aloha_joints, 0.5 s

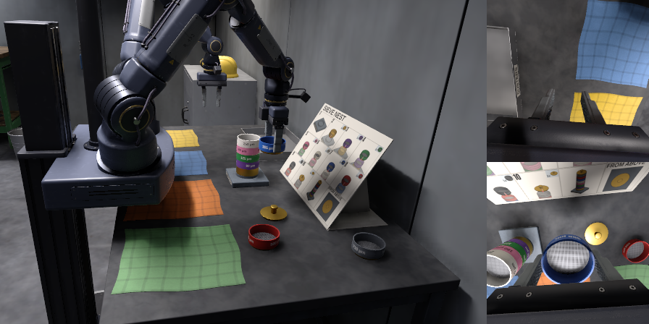R joints -24 42 -4 96 -21 51 35, 470 -57 192, 0 0 -100, 1 -100 0, 79. L joints 24 11 -3 115 -23 47 -101, 346 382 212, 0 -1 -100, -100 -1 0, 44. Torso joints 573. Base. Camera 133 -1077 552, 22 90 -37, 97 -22 5
[0.413, 0.190, -0.045, 2.010, -0.409, 0.829, -1.758, 0.40, -0.417, 0.740, -0.062, 1.667, -0.368, 0.893, 0.615, 0.72, 0.573, 0.000, 0.000, 0.000]

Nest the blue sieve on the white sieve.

[0.413, 0.190, -0.045, 2.009, -0.408, 0.829, -1.759, 0.40, -0.622, 0.846, -0.026, 1.528, -0.321, 0.989, 0.802, 0.50, 0.573, 0.000, 0.000, 0.000]
